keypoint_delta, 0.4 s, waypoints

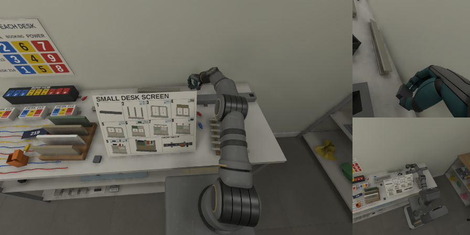R 98 636 713, -11 98 16, -56 -20 81, 23, tips 13 22 105, 18 56 105, 4 59 105. Base. Camera 693, 0 81 59, 100 0 0

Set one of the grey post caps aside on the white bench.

R655456417491497518508501494t501506499i500495499m500497499 B500500500
